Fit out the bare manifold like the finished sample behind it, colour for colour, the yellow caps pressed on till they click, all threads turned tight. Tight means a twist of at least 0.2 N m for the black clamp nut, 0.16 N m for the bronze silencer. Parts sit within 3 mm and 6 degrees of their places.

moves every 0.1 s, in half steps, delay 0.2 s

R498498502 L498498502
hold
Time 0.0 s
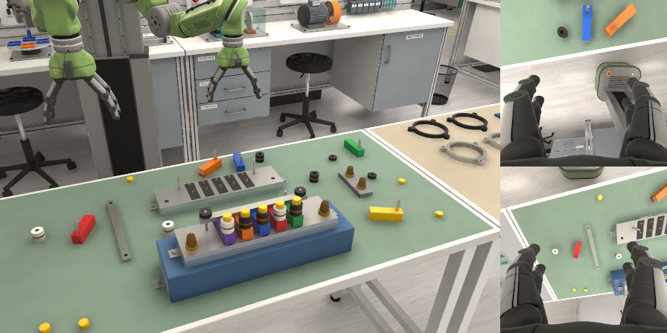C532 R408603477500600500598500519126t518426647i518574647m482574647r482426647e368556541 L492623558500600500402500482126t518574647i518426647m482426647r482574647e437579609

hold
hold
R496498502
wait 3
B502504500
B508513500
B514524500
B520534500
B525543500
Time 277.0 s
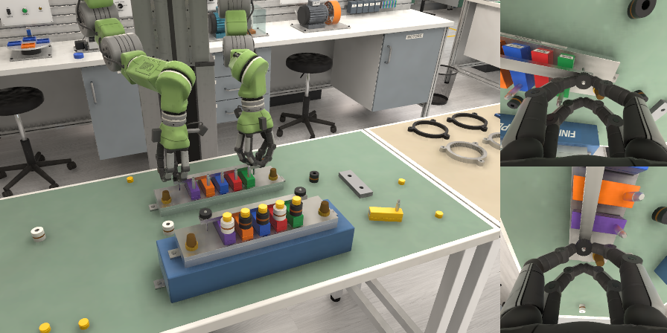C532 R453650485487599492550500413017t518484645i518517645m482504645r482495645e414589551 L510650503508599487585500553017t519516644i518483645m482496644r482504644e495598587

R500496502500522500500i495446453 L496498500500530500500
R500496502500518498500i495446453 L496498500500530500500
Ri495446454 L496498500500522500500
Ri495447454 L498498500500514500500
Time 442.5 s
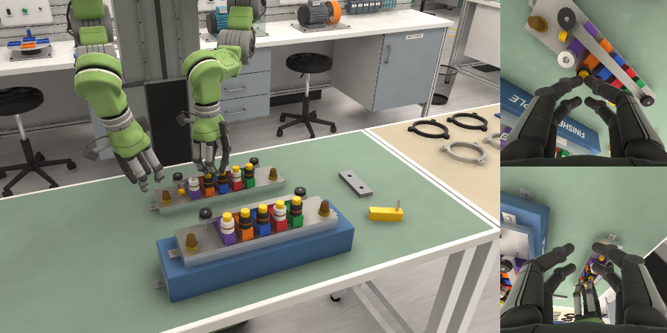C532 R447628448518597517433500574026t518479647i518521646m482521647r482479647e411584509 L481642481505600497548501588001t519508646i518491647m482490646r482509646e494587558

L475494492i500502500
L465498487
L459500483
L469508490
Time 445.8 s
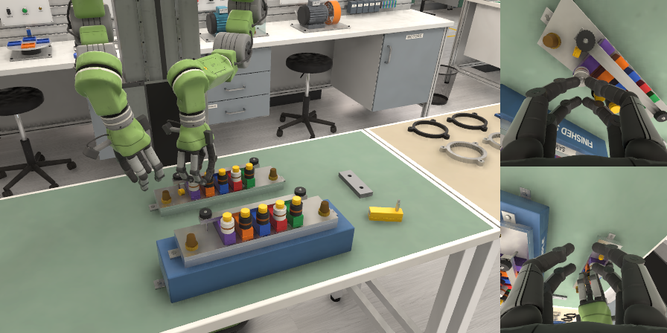C532 R447628449518597516433500574026t518479647i518521646m482521647r482479647e411584509 L473647478505600496548501588005t519508644i518487643m482490646r482506645e492588554

Lt498502503i500509502r500506503
L503532512t499502502i500508501r500505502
L503524512t500499500i500502500r500501500
L505508512t501499499i500497499m500499500r500499499
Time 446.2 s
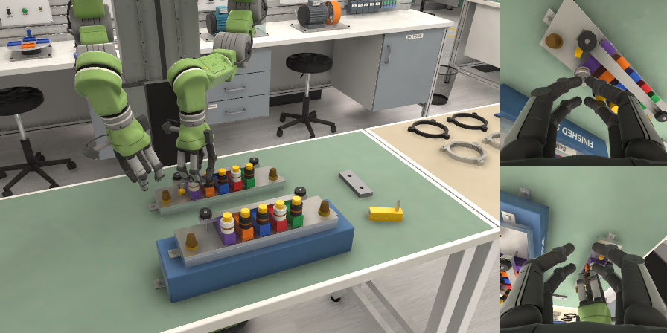C532 R447628449518597516433500574026t518479647i518521646m482521647r482479647e411584509 L472647478504600495548502588004t519510647i518491646m482490646r482509647e492588554

L505478508t501500499i500496499m500498500r500500499
L502446504t500502500i500497500m500497500r500502500
L498430500t500505500i500496500m500495500r500505500
L498438498t500511500i500489501m500490500r500511500
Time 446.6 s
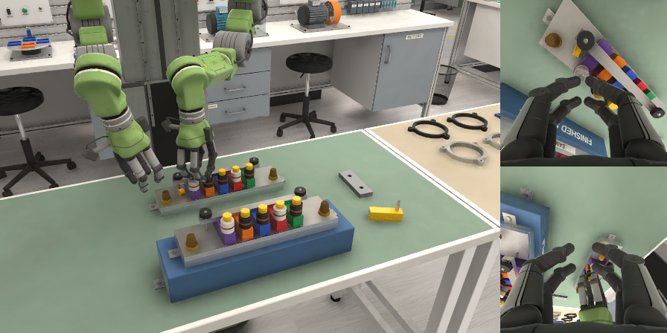C532 R447628448518597517433500574026t518479647i518521646m482521647r482479647e411584509 L473643478505600497548500588006t519510646i518488645m482489646r482509646e492587554

L498456498t500511500i500488501m500490500r500512500
L500474498i500492501r500510501
L500488500i500498500
hold
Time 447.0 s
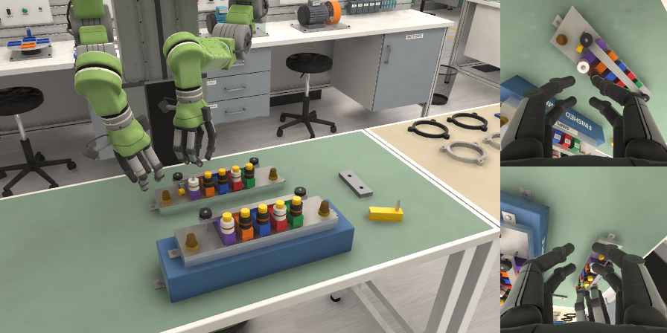C532 R447628448518597517433500574026t518479647i518521646m482521647r482479647e411584509 L472631478506600496548501588027t519521647i518478646m482480646r482519646e492582552

L500500502r500501500
hold
R500500504500500498500t500502500i500499500m500498500r500502500 L502500502
R503504516506498494500t500504499i500495499m500494499r500505499 L514500501500496500500
R508512531511496487500t500501500i500499500m500499500r500501500 L530498500500490500500
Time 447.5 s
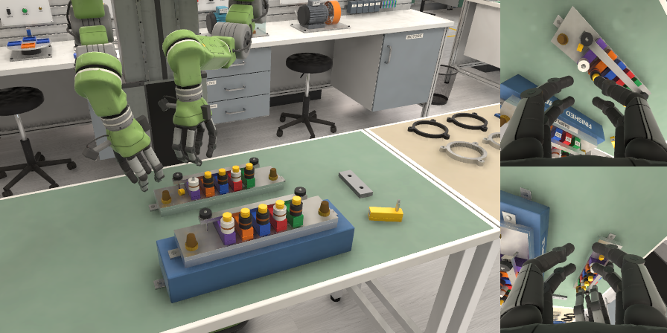C532 R447628448518597517433500574026t518479647i518521646m482521647r482479647e411584509 L472631477506600497548500588029t519522647i518477646m482478646r482523647e491581552

R516522557518492479500 L554498496500482500500
R522532579528488472500 L576496494500476500500
R525536588534488467500m500501500 L590496495500472500500
R527538588536488467500 L598496493500472498500
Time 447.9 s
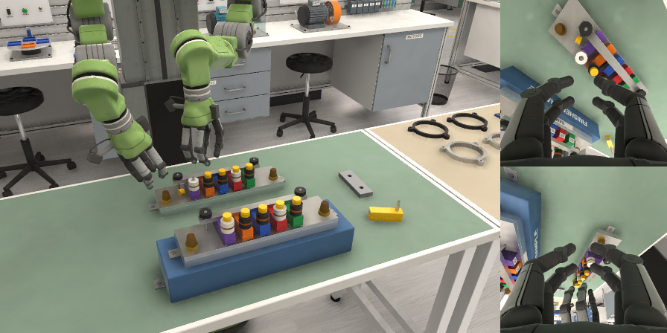C532 R449630455527593525431500572021t518481646i518519646m482518646r482481646e409585512 L479631477506600497541500591029t519522647i518477646m482478646r482523647e493581552

R524536578534488469500 L600496493500470498500
R519530565528490476500 L598496491500470498500
R511526539517494485500 L596496491500470498500
R505520518 L590496493500472498500
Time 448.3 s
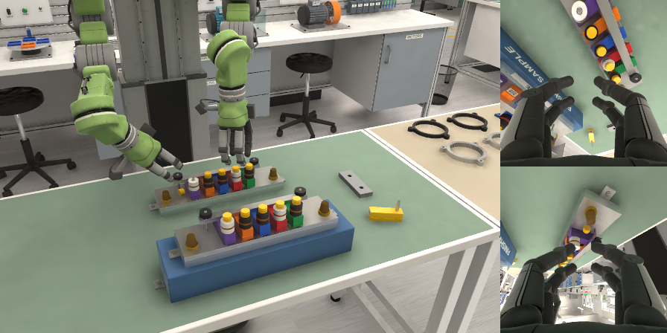C532 R455638474543575550424500565023t518481647i518519646m482519646r482481646e407586517 L500630475506600499520500598029t519522647i518477646m482478646r482523647e496580551

R500512506 L578496496500476498500
R500506502500500500500 L564496497500480498500
L544496499498486498500
L526498498498492498500
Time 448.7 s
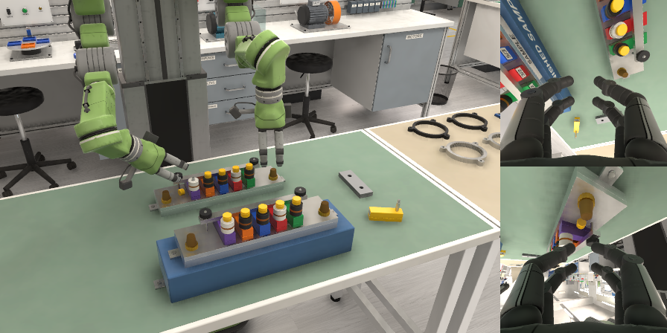C532 R457642479546568556423501563023t518481647i518519646m482519646r482481646e407588518 L519629473506600501500499600029t519522647i518477646m482478646r482523647e500579547

L510498499
R498500502
hold
L498498502500500500500
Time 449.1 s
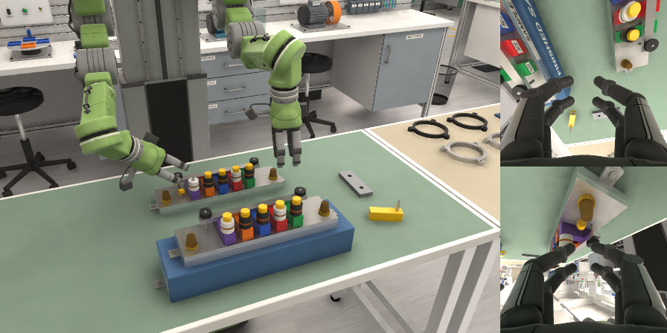C532 R457643479547568556423500563023t518481647i518519646m482519646r482481646e407589517 L526629472506600500492500600029t519522647i518477646m482478646r482523647e501579545

hold
Rm500505500r500495500 L500500502
Rm500508502r500492502
Rm500508502r500492502
Rm500508502r500492502
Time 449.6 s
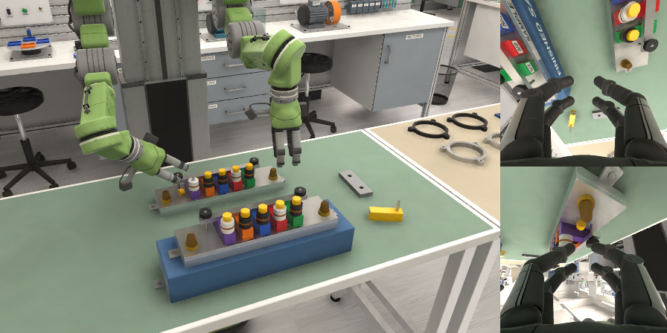C532 R457643479547568556423500563023t518481647i518519646m482520646r482480646e407589518 L526629472507600501492500600029t519522647i518477646m482478646r482523647e501579545

Rm500508501r500492501
Rm500508501r500492501
Rm500509501r500491501
Rm500509501r500491501
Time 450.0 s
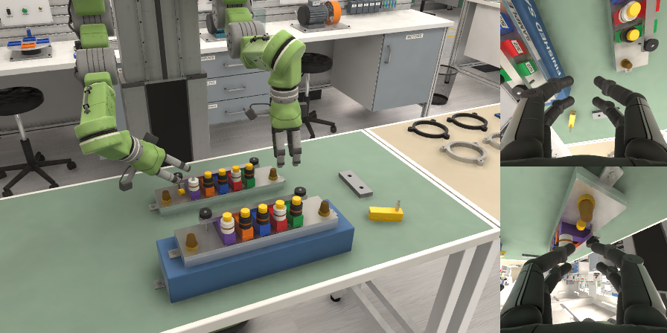C532 R457643479547568556423500563023t518481647i518519646m482530649r482470649e407589518 L526629472507600500492500600029t519522647i518477646m482478646r482523647e501579545

Rm500509500r500491500
Rm500509500r500491500
Rm500509500r500491500
Rm500509500r500491500
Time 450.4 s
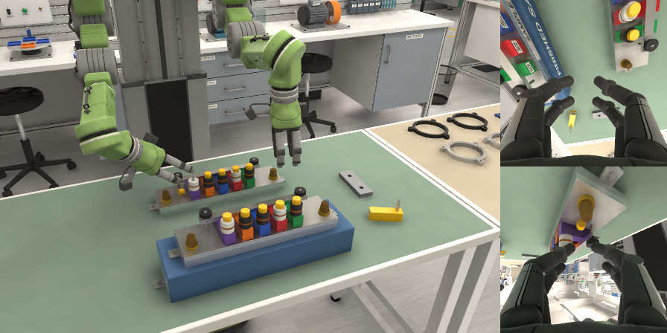C532 R457643479547568556423500563023t518480647i518519646m482539650r482461650e407589518 L526629472507600500492500600029t519522647i518477646m482478646r482523647e501579545

Rm500509499r500491499
Rm500509499r500491499
R500500502m500509499r500491499
R500504502m500509499r500491499
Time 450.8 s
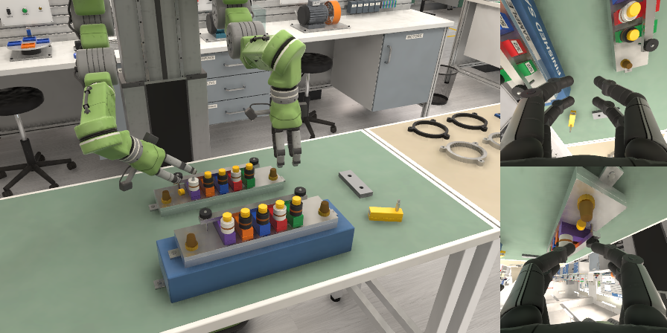C532 R457643479547568556423500563023t518480647i518519646m482550650r482450650e407589518 L526629472507600500492500600029t519522647i518477646m482478646r482523647e501579545

R500506502m500509498r500491498
R498506502m500509498r500491498
R498508502m500509498r500491498
R500508502m500509498r500491498
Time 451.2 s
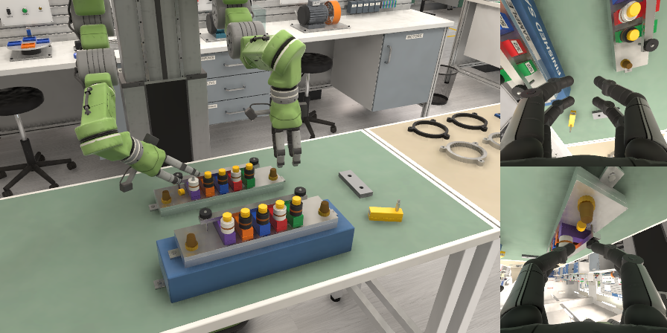C532 R457644479547568556423500563023t518480647i518519646m482561648r482439648e407589517 L526629472507600500492500600029t519522647i518477646m482478646r482523647e501579545

R500508502m500509497r500491497
R498506502m500508497r500492497
R498506502m500508497r500492497
R500508502500498500500m500508496r500492496
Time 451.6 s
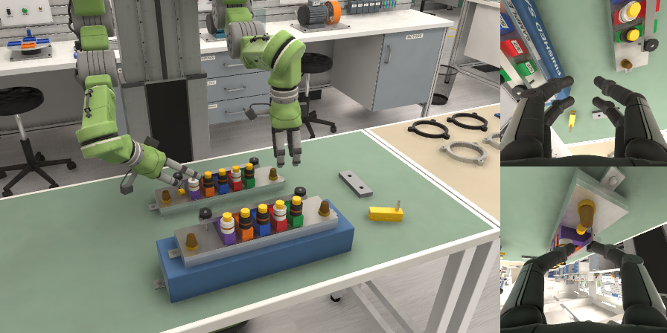C532 R457645479547568556423500563023t518480647i518519646m482571646r482429646e407590517 L526629472507600500492500600029t519522647i518477646m482478646r482523647e501579545

R500508502m500508496r500492496
R500506502m500508496r500492496
R500506502m500508496r500492496
R498506502m500508496r500492496
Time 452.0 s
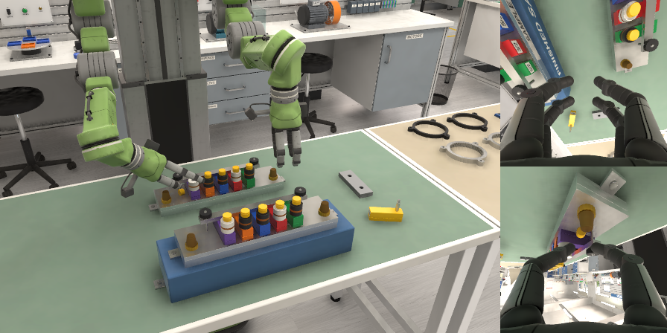C532 R457647479546568557422500563023t518481647i518519646m482580642r482419642e407591517 L526629472507600500492500600029t519522647i518477646m482478646r482523647e501579545

Rm500507496r500493496
Rm500506497r500494497
Rm500505497r500495497
Rm500504498r500496498
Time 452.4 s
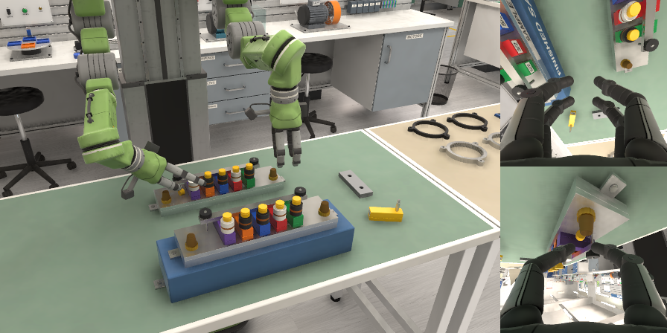C532 R457648479546568557422500563023t518481647i518519646m482590637r482410637e407592517 L526629472507600500492500600029t519522647i518477646m482478646r482523647e501579545

R500500500m500504497r500496497
R500506500r500496498
R500514502m500503498r500496498
R500520504r500497498
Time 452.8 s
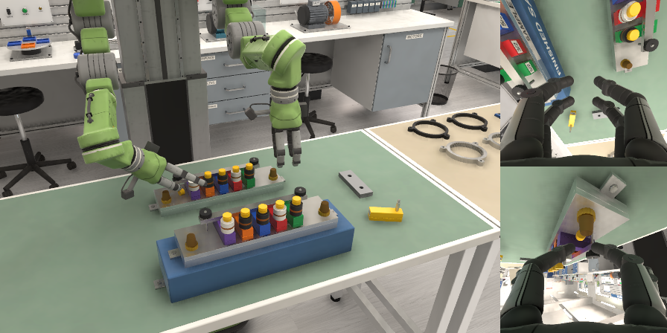C532 R457649479546568557422500563023t518480647i518519646m482595634r482405634e407592517 L526629472507600500492500600029t519522647i518477646m482478646r482523647e501579545

R500520502r500495496
R498518502m500502499
R498514502
R500508502m500502498
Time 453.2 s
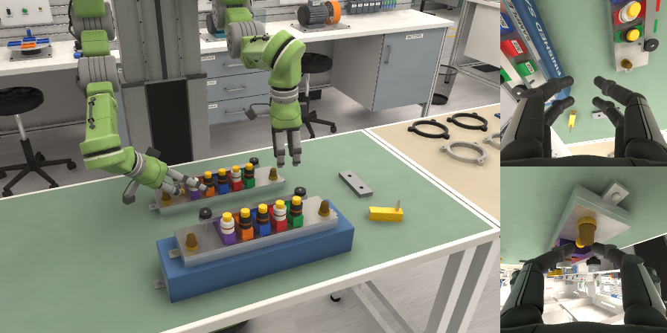C532 R457653479546568557422500562023t518480647i518519646m482598632r482400631e407594516 L526629472507600500492500600029t519522647i518477646m482478646r482523647e501579545

R500504502m500503498r500499499
hold
Rr500499499
Rm500501499
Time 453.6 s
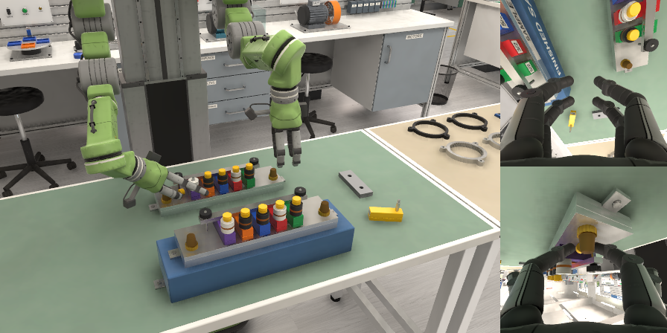C532 R457655479546568557422500563023t518480647i518519646m482601630r482396628e407595516 L526629472507600500492500600029t519522647i518477646m482478646r482523647e501579545

Rm500502498
hold
Rm500500499
hold
R502502504
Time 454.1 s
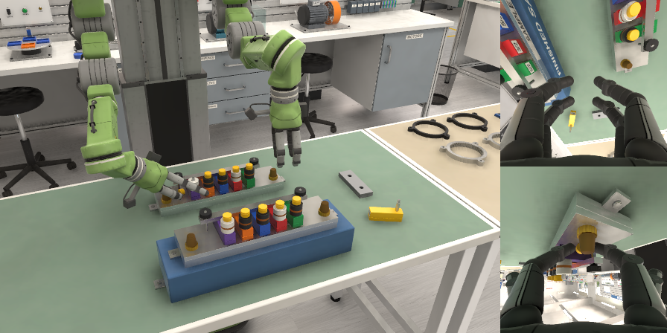C532 R457655479546568557422500563023t518480647i518519646m482604628r482396627e407595516 L526629472507600500492500600029t519522647i518477646m482478646r482523647e501579545

R504502506m500500501
R507502508m500499501
R509502509m500499501
R509504509m500501500
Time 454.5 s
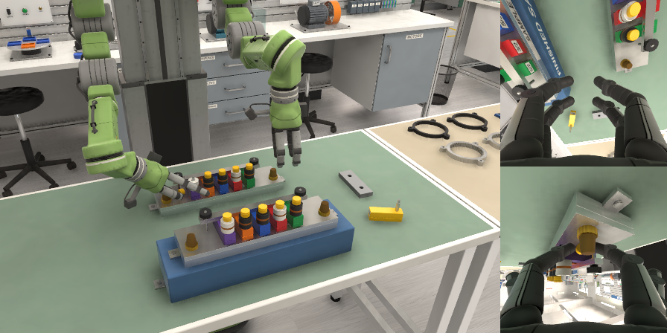C532 R457655480546568557422500563023t518480647i518519646m482603628r482396627e407595516 L526629472507600500492500600029t519522647i518477646m482478646r482523647e501579545

R507504510
R507502510500502502500m500501499
R507502508
R502500506500500500500
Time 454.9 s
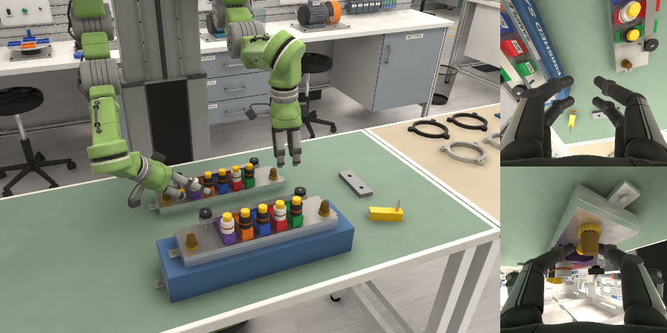C532 R459656481546568557422500563023t518480647i518519646m482604628r482396627e408596517 L526629472507600500492500600029t519522647i518477646m482478646r482523647e501579545

R500500504
hold
hold
hold
